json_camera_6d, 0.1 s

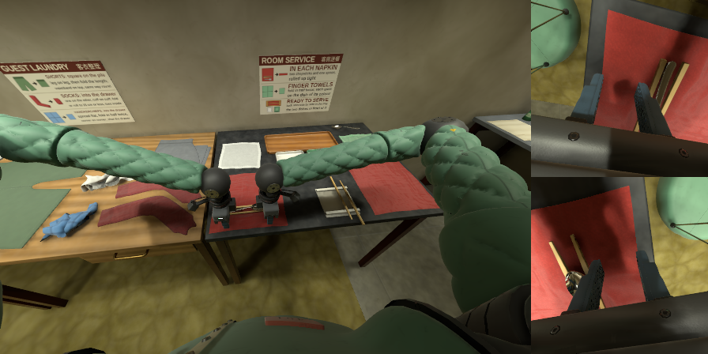R 14 148 672, 0 69 72, 11 71 -69, 39. L -145 160 658, 0 69 73, -11 -72 68, 38. Base. Head -7 46. Camera 1430, 0 -69 -72
{"right": {"position": [0.014, 0.148, 0.672], "rotation": [0.994, -0.081, 0.075, 0.110, 0.715, -0.691], "gripper": 0.039}, "left": {"position": [-0.145, 0.160, 0.658], "rotation": [-0.994, 0.075, -0.075, -0.106, -0.722, 0.683], "gripper": 0.038}, "base": [0.000, 0.000, 0.000], "head": [-0.122, 0.800]}

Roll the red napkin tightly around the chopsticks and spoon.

{"right": {"position": [0.015, 0.163, 0.687], "rotation": [0.994, -0.080, 0.075, 0.110, 0.714, -0.691], "gripper": 0.037}, "left": {"position": [-0.145, 0.173, 0.675], "rotation": [-0.994, 0.075, -0.076, -0.107, -0.722, 0.683], "gripper": 0.038}, "base": [0.000, 0.000, 0.000], "head": [-0.123, 0.800]}
